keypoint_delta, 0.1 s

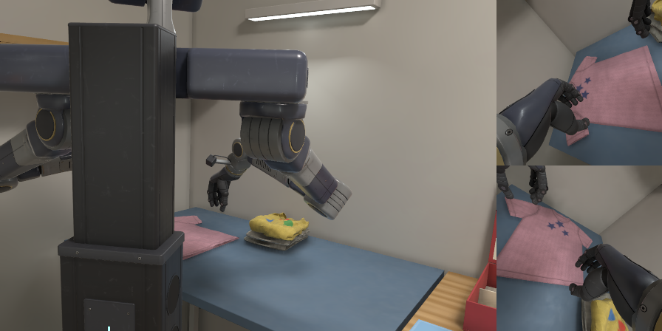R -84 337 1313, -4 100 6, -56 -8 82, 37, tips 15 21 124, 21 73 125, 4 73 125, -13 74 121, -28 76 109. L -319 341 1283, 2 99 10, -13 10 -99, 37, tips 15 -21 125, 21 -73 125, 4 -73 125, -12 -74 122, -28 -76 109. Base. Camera 484, 1 16 99, 100 -4 0

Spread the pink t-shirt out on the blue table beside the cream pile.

R509503522505499495498500501t500501500i500500500m500500500r500500500l500500500 L527506489504498502494500494t500500500i500501500m500501500r500500500l500501500 B500500500
